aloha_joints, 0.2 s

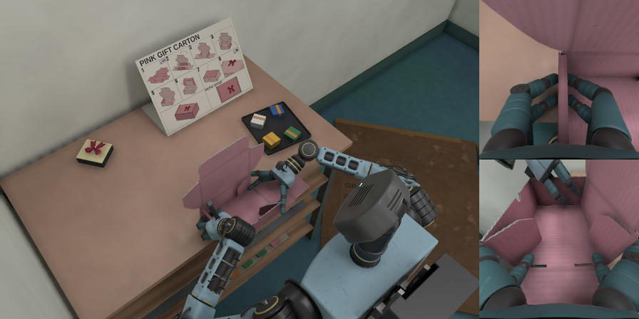R joints 27 42 -36 97 110 -65 19, 456 -68 829, -1 91 -40, 100 1 -1, 112, tips 18 -95 112, 19 96 111, -19 62 131, -19 -49 131. L joints 33 39 -53 128 13 -91 153, 488 131 833, 69 2 -72, 3 -100 0, 5, tips 19 14 130, 19 -7 130, -19 -12 128, -19 18 129. Torso joints 601. Base. Camera -102 502 2072, 46 -39 -79, -63 -78 2
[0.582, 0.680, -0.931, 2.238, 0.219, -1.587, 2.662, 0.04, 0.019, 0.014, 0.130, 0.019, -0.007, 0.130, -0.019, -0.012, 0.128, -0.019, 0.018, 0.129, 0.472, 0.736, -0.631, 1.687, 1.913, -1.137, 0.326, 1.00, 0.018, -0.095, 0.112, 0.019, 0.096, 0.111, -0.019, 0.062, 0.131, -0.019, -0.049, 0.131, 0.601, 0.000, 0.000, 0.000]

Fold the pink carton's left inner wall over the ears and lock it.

[0.610, 0.644, -0.926, 2.219, 0.259, -1.650, 2.644, 0.04, 0.019, 0.015, 0.130, 0.019, -0.008, 0.130, -0.019, -0.014, 0.128, -0.019, 0.020, 0.129, 0.470, 0.729, -0.644, 1.675, 1.899, -1.136, 0.328, 1.00, 0.018, -0.094, 0.113, 0.019, 0.094, 0.113, -0.019, 0.057, 0.132, -0.019, -0.047, 0.131, 0.600, 0.000, 0.000, 0.000]
